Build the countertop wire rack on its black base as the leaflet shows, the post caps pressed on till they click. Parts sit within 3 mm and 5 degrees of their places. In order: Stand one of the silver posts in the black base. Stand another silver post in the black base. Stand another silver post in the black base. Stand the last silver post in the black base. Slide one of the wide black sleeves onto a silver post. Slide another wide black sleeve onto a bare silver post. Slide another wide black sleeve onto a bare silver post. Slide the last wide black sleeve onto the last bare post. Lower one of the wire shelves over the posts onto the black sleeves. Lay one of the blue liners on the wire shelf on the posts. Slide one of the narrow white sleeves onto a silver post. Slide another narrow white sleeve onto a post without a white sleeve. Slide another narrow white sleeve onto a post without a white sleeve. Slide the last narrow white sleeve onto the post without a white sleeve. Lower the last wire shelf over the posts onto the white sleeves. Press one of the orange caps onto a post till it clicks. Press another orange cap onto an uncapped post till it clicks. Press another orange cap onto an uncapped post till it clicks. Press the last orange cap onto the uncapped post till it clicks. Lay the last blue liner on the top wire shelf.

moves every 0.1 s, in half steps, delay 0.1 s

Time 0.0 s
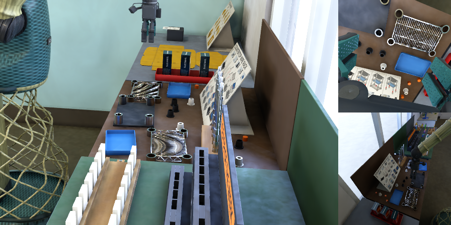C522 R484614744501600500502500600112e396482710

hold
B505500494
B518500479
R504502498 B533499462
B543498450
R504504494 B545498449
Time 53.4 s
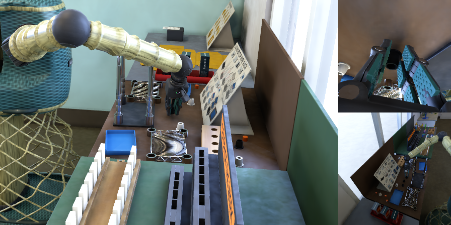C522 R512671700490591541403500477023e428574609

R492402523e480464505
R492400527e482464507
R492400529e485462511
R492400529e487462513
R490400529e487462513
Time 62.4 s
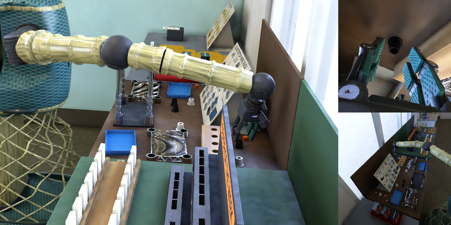C522 R575670632490591541403500477045e463602633

R500542504
R498534502
R498522502
hold
R500500502
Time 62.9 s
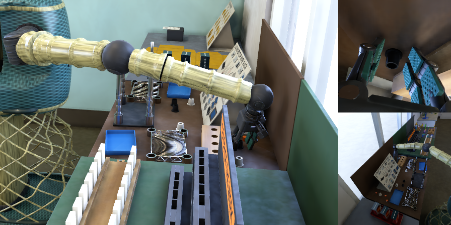C522 R574678632490591541403500477045e464605633

R500498500500500500472
hold
hold
hold
hold
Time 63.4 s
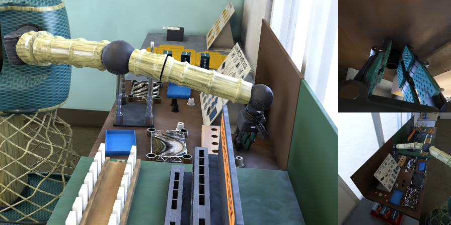C522 R574678632490591541403500477023e464605633

hold
R500496502500500500492
R500482502
R496462502
R484436505
R472416508
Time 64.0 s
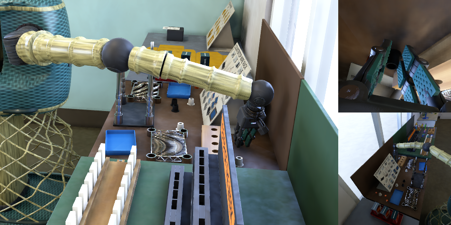C522 R573671633490591541403500477023e462600631

R455410509e445436454
R439416510e430438443
R430420509
R430418509500496500500
R429420511500492502500
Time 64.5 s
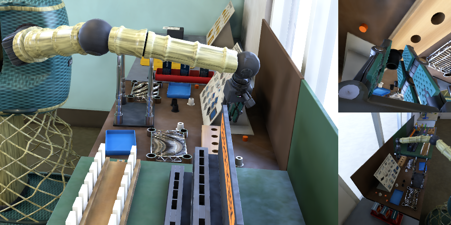C522 R557648635491591540403501476023e443582617

R427422513500492502500
R425424513502492502500
R423426515502490502500e433474464
R421432521500490502500e434480466
R418436526500490502500
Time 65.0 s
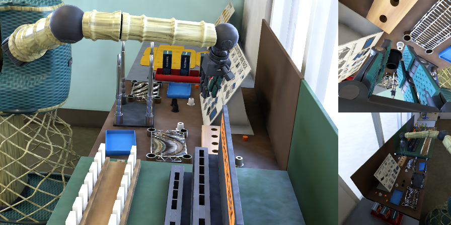C522 R537628639488591540405501469023e424573607

R416440528500490502500
R412444530500490502500
R412450534502490502500
R410456536502492502500
R408462538500492502500e440508472
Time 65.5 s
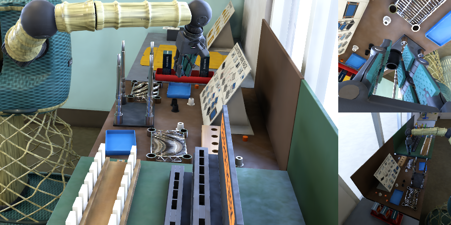C522 R513614648484591539408501461023e405570599

R409464542500490502500e444514474
R409466544500490502500
R409468544502490502500
R407470547502492502500
R407474547
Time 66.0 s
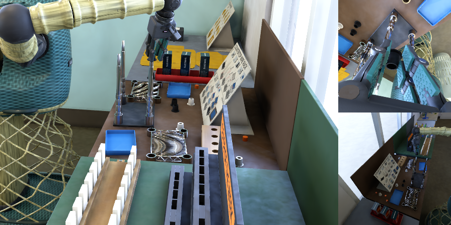C522 R490606658482591538411501454023e392572593

R409476546500498502500
R411478546
R419484542
R432490535e475528486
R453498523e487528489
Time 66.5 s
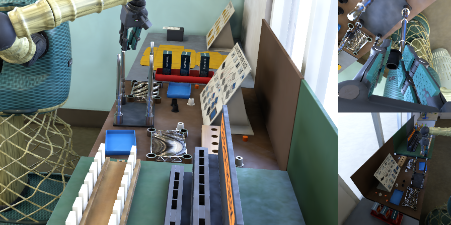C522 R466601670481591537412501453023e379578588

R471502514e493522492
R486502507
hold
hold
hold
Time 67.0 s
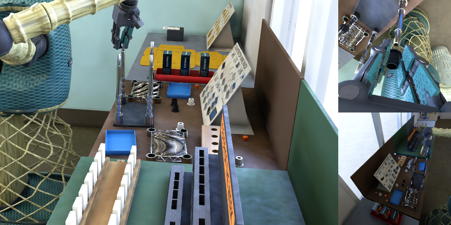C522 R461601673480591537412500453023e377582587

R504510494
R505520490
R505522492
R502520496
R500522502
